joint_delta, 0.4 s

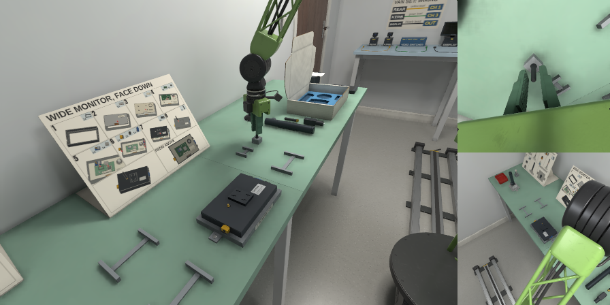R joints 16 45 108 0 27 -45, 804 -209 842, 0 0 -100, -50 87 0, 22. Torso joints 637. Base. Camera 810 582 1246, 11 -84 -52, -99 -9 -8

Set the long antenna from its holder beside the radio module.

R500504501500494500478 B500500500
